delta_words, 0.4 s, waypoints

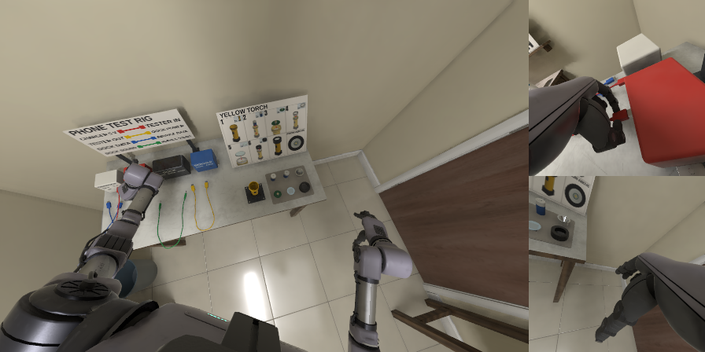R 376 744 61, 0 100 0, 30 0 96, 96, tips 15 -12 123, 26 105 124, 5 106 125, -16 106 122, -40 102 103. L -628 842 250, -9 99 10, 89 3 45, 4, tips 16 -33 108, 22 -59 109, 5 -46 62, -12 -43 56, -28 -40 51. Base. Head 17 69. Camera 876, 0 93 36, 100 0 0

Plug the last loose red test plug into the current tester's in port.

R right 0t500500500 L left 1 down 1 away 3 tipaway 0 close 4t502490496i499510494m500500500r500500500l500500500 B500500500
